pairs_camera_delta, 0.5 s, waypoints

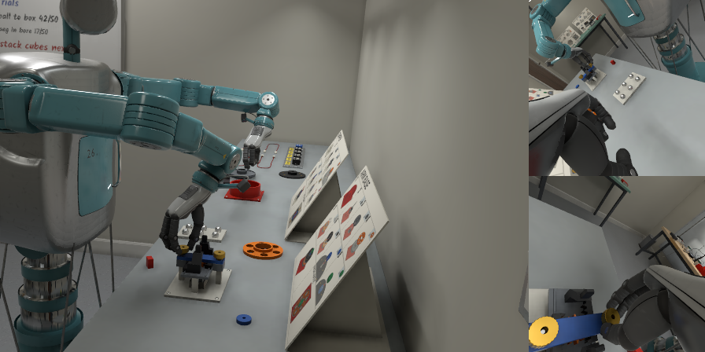R -179 156 1165, -7 97 24, -77 10 -63, 17, tips 15 31 123, 23 64 125, 6 63 125. L -43 -22 1665, -7 97 24, 29 -21 93, 20, tips 17 -22 106, 17 -72 107, 6 -43 74. Base. Camera 533, 7 -97 -24

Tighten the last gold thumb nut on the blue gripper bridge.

R: position x=+1 y=+1 z=+0 rotation rx=-3.8 ry=+56.1 rz=+13.7 grip=-17 thumb thumb_x=+4 thumb_y=+32 thumb_z=-14 index index_x=-2 index_y=-16 index_z=-6 middle middle_x=+0 middle_y=-16 middle_z=-7 | L: position x=+0 y=-1 z=+0 grip=+1 thumb thumb_x=+0 thumb_y=+0 thumb_z=+0 index index_x=+0 index_y=+0 index_z=+0 middle middle_x=+0 middle_y=+0 middle_z=+0
